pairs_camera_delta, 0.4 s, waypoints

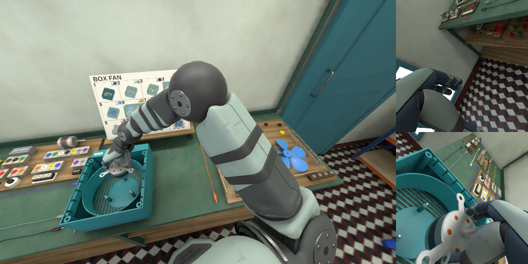R -300 137 526, 0 70 71, -100 5 -4, 63, tips 13 3 105, 20 79 105, 4 79 105, -9 36 47. L -548 559 130, 0 70 72, 99 10 -9, 81, tips 13 10 103, 18 -89 104, 3 -89 105, -11 -90 102. Base. Head -31 46. Camera 653, 0 -70 -72

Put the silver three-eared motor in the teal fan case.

R: position x=-57 y=+40 z=+27 rotation rx=+0.3 ry=-1.6 rz=-0.6 grip=-15 thumb thumb_x=+4 thumb_y=+53 thumb_z=-18 index index_x=-2 index_y=-31 index_z=-4 middle middle_x=+1 middle_y=-28 middle_z=-5 ring ring_x=+0 ring_y=+1 ring_z=+0 | L: position x=+0 y=+0 z=+0 rotation rx=+0.0 ry=+0.0 rz=+0.1 | base forward=+0 left=+0 turn_left=+0.0
